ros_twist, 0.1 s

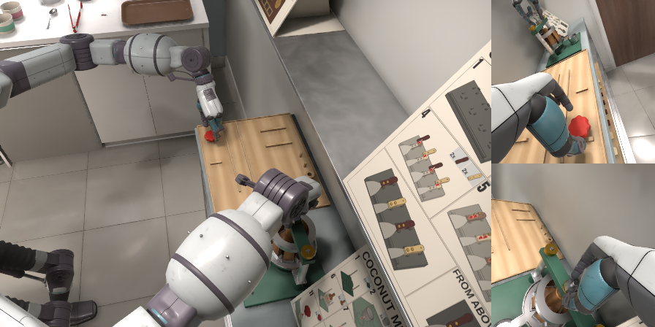R 884 -223 220, 1 0 -100, 82 57 1, 19, tips 22 31 154, 22 86 155, 9 54 92. L 746 284 62, 1 -2 -100, -31 95 -2, 40, tips 21 -17 153, 21 -99 155, 9 -55 93. Base. Camera 633 -705 1027, 16 63 -76, 98 -22 2

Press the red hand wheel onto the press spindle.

right_twist: {linear: {x: 0.000, y: 0.000, z: 0.000}, angular: {x: 0.00, y: 0.00, z: 0.00}}
right_gripper: {position: 0.020}
right_thumb: {thumb_x: 0.000, thumb_y: 0.000, thumb_z: 0.000}
right_index: {index_x: 0.000, index_y: 0.000, index_z: 0.000}
right_middle: {middle_x: 0.000, middle_y: 0.000, middle_z: 0.000}
left_twist: {linear: {x: 0.000, y: 0.000, z: 0.000}, angular: {x: 0.00, y: 0.00, z: 0.00}}
left_gripper: {position: 0.040}
left_thumb: {thumb_x: 0.000, thumb_y: 0.000, thumb_z: 0.000}
left_index: {index_x: 0.000, index_y: 0.000, index_z: 0.000}
left_middle: {middle_x: 0.000, middle_y: 0.000, middle_z: 0.000}
cmd_vel: {linear: {x: 0.000, y: 0.000}, angular: {z: 0.00}}
